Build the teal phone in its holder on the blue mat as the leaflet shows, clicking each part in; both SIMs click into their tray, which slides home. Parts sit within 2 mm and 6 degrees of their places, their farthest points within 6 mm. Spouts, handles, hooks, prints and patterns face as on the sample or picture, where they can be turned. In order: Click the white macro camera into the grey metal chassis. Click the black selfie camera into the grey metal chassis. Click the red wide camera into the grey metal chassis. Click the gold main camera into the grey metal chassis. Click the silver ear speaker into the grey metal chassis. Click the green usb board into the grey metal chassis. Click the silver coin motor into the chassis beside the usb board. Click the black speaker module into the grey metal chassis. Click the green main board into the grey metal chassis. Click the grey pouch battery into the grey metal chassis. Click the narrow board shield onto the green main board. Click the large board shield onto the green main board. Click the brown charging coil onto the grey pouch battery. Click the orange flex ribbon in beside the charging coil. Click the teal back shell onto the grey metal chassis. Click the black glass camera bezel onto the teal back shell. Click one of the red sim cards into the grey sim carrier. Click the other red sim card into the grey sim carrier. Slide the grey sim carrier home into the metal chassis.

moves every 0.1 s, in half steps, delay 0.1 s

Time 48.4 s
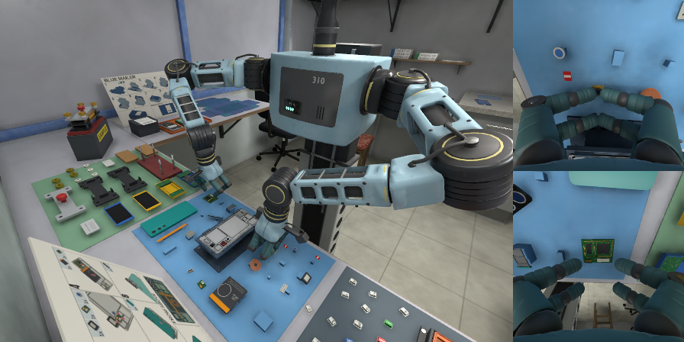C532 R463624419509599511422500562037t519473611i519526611m481526611r481474611e431538477 L508628360489599509441500419004t519509610i519490610m481494607r481506607e579544326

L493460501500510500500
L480450500500532500500
L466446498500556500500
L450446495500586500500
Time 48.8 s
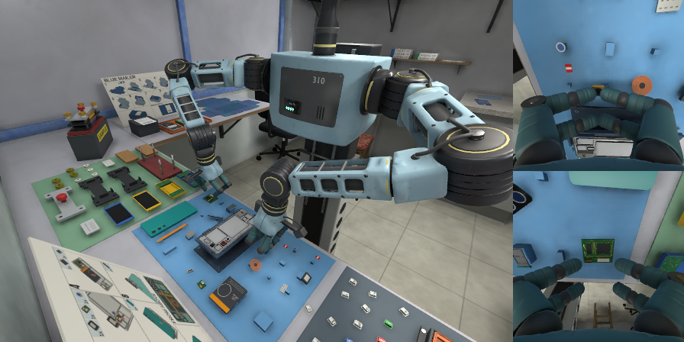C532 R463624419509599511422500562037t519473611i519526611m481526611r481474611e431538477 L505621360490599510430500428004t519509610i519490610m481494607r481506607e577541326

L437452494500608500500e431476513
L430462491500624500500
L427476487499630502500
L428488484499632502500
